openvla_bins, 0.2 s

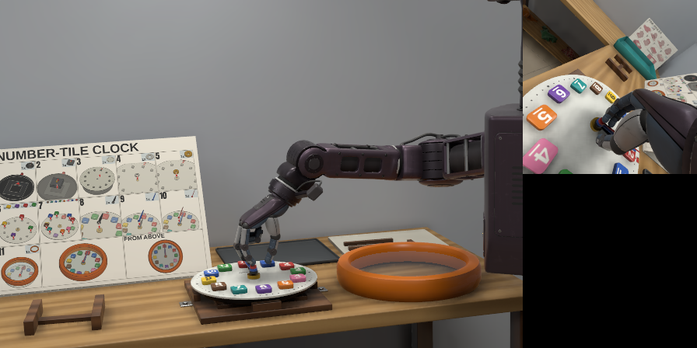R -4 155 1592, 2 99 17, -98 6 -21, 18, tips 13 23 104, 20 53 104, 6 55 105, -8 34 55, -18 33 50. Base. Camera 1276, -4 -98 -17

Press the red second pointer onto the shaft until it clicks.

128 128 128 128 128 128 62 128 128 128 128 129 128 128 128 128 128 128 128 128 128 128 128 128 128
